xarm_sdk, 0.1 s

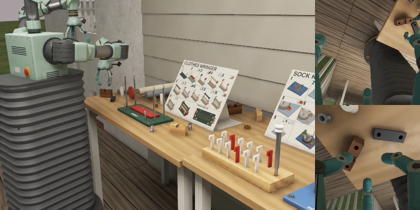R 501 85 101, -1 -1 -100, -93 -36 1, 56, tips 0 -37 147, 30 18 147, -31 18 147. L 453 301 360, 0 0 -100, 64 -77 0, 142, tips 0 82 147, 71 -41 147, -71 -41 147. Base. Camera -806 -1605 566, 69 66 -28, 68 -73 -3
right.set_servo_cartesian([501.3, 85.2, 100.8, 179.1, -0.3, -68.8])
right.set_gripper_position(334)
right.move_thumb(0.0, -36.5, 146.8)
right.move_index(30.4, 17.9, 146.5)
right.move_middle(-31.0, 17.8, 146.7)
left.set_servo_cartesian([453.2, 301.2, 360.0, 179.9, 0.1, 40.0])
left.set_gripper_position(850)
left.move_thumb(0.0, 82.0, 146.6)
left.move_index(71.1, -41.0, 146.5)
left.move_middle(-71.1, -41.0, 146.5)
base.move(0.0, 0.0, 0.0)

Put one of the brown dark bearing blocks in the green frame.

right.set_servo_cartesian([516.5, 116.8, 76.2, 179.8, -0.2, -67.4])
right.move_thumb(0.0, -36.3, 146.8)
right.move_index(31.5, 18.1, 146.4)
right.move_middle(-31.5, 18.4, 146.8)
left.set_servo_cartesian([453.0, 301.1, 359.4, 179.9, 0.1, 40.0])
base.move(0.1, -0.1, 0.0)
